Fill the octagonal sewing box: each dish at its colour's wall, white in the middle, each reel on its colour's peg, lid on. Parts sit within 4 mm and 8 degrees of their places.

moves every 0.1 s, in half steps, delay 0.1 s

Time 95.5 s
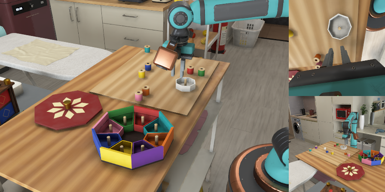C531 R535627497500600499594500465023

R551548554
R524546528
R511538511
hold
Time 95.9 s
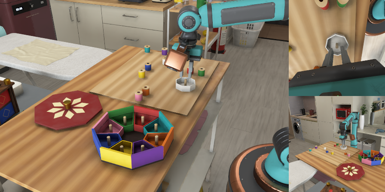C531 R540634502500600499594500465023

hold
hold
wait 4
R500500498
hold
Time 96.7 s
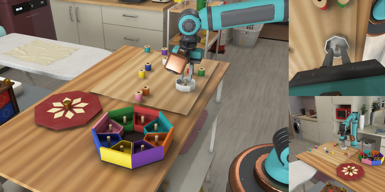C531 R540635502500600500594500465023

hold
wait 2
R502504500
R502510500
R502518500
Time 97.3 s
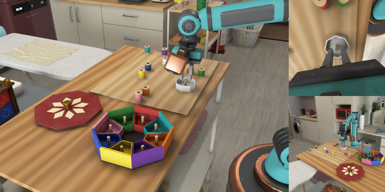C531 R540636502500600500594500465023

R504520500
R504518500
hold
R502504500
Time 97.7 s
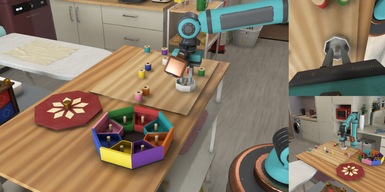C531 R540639502500600500594500465023

hold
R500500500500500500476
hold
R502498498
